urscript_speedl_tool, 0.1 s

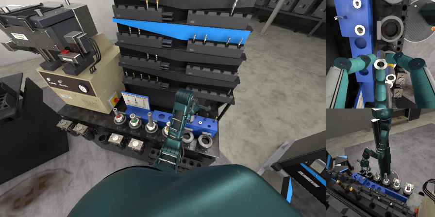R 139 576 378, 1 100 1, -70 1 -72, 21, tips 0 -18 152, 16 9 152, -17 10 152. Base. Head -35 52. Camera 835, 0 79 61, 100 0 0

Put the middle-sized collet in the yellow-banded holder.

speedl(in_tool([-0.134, 0.136, -0.014, 0.02, 0.03, -0.45]), a=5)
rq_move(244)
set_thumb([0.000, 0.000, 0.000])
set_index([0.000, 0.000, 0.000])
set_middle([0.000, 0.000, 0.000])
set_base([0.000, 0.000, 0.00])
set_head([0.00, 0.00])
